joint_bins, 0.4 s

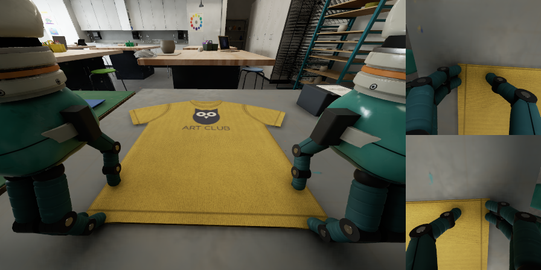R joints 78 62 -75 140 71 -85 -83, 293 -150 18, 0 0 -100, -100 1 0, 40, tips 0 -29 146, 12 28 146, -12 27 146. L joints 71 58 -66 139 -110 92 93, 300 144 18, 0 0 -100, 100 -1 0, 40, tips 0 29 146, 12 -28 147, -12 -28 147. Torso joints 442. Base. Head 0 35. Camera 192 0 198, 82 0 -57, 0 -100 0

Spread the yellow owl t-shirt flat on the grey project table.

128 128 128 128 127 128 128 64 128 132 128 128 124 128 128 124 128 128 128 128 128 127 128 127 61 128 123 128 128 132 128 128 132 128 128 128 128 128 128 128
